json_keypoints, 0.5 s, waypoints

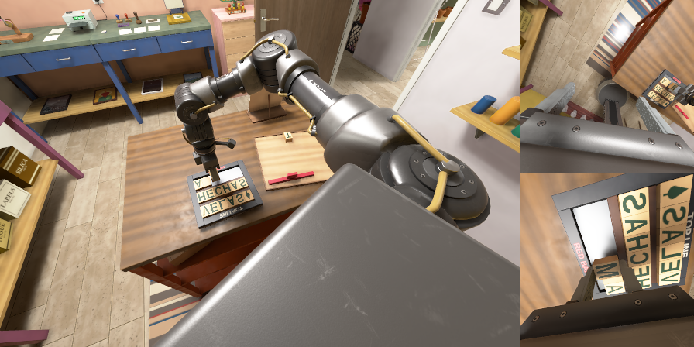R 533 -223 927, 0 0 -100, -94 34 0, 42. L 583 237 1314, 1 0 -100, 0 -100 0, 110. Base. Head -43 53. Camera 88 -51 1490, 45 -41 -79, -68 -73 -1
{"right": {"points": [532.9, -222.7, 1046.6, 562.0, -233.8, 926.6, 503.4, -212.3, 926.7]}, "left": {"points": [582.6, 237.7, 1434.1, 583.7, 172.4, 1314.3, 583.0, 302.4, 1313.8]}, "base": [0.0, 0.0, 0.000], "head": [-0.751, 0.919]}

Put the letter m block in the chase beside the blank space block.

{"right": {"points": [532.8, -223.0, 1040.1, 557.8, -232.5, 920.1, 507.5, -214.1, 920.1]}, "left": {"points": [582.9, 238.1, 1433.9, 583.9, 172.7, 1314.2, 583.2, 302.7, 1313.7]}, "base": [0.0, -0.2, 0.001]}
